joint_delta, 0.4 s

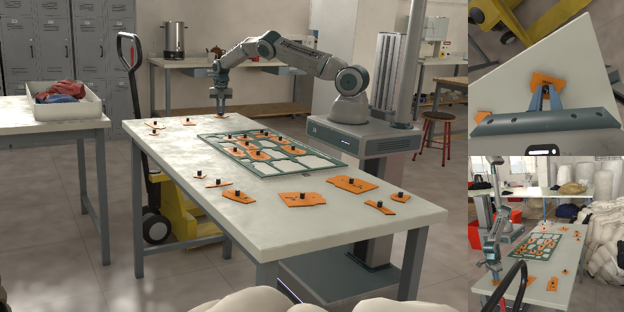R joints 54 68 -29 55 30 64 34, 332 -626 846, -1 0 -100, -91 41 1, 13. Torso joints 536. Base. Camera 1275 1430 1329, -43 -85 -30, -90 44 4

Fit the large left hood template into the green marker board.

R450414502614483480392487 B500500500
